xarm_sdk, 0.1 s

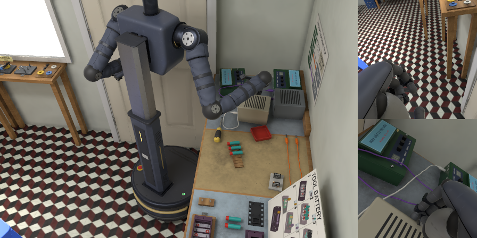R 310 -443 146, -3 10 -99, 91 41 1, 0, tips 12 61 115, 19 54 123, 2 54 125, -12 55 120, -28 103 103. L 94 393 83, 28 31 -91, 74 -67 0, 11, tips 17 -28 106, 18 -66 108, 7 -43 74, -10 -40 66, -21 -39 60. Base. Camera -1009 -1029 1311, 55 48 -68, 60 -79 -7
right.set_servo_cartesian([309.9, -443.3, 146.0, 179.3, -6.0, 114.2])
right.set_gripper_position(0)
right.move_thumb(11.8, 60.8, 114.7)
right.move_index(18.8, 53.9, 123.3)
right.move_middle(2.3, 54.3, 125.2)
right.move_ring(-12.1, 54.9, 119.9)
right.move_little(-27.7, 102.7, 103.2)
left.set_servo_cartesian([93.9, 393.2, 83.2, -180.0, -24.7, 48.1])
left.set_gripper_position(102)
left.move_thumb(17.1, -28.2, 106.3)
left.move_index(17.7, -65.9, 107.6)
left.move_middle(6.6, -43.5, 74.0)
left.move_ring(-9.8, -39.9, 65.9)
left.move_little(-21.1, -39.1, 59.6)
base.move(0.0, 0.0, 0.0)

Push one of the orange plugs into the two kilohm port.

right.set_servo_cartesian([304.2, -445.4, 141.4, 180.1, -6.3, 114.1])
right.move_thumb(16.8, 58.8, 116.7)
right.move_index(20.8, 48.9, 121.3)
right.move_middle(4.3, 47.3, 122.2)
right.move_ring(-12.1, 51.9, 121.3)
right.move_little(-27.7, 88.7, 109.2)
left.set_servo_cartesian([93.2, 392.5, 83.6, -180.0, -24.8, 48.1])
left.set_gripper_position(104)
left.move_thumb(17.0, -28.0, 106.3)
left.move_index(17.4, -66.2, 107.4)
left.move_middle(6.6, -43.5, 74.1)
left.move_ring(-9.9, -40.0, 65.8)
left.move_little(-20.8, -38.8, 59.3)
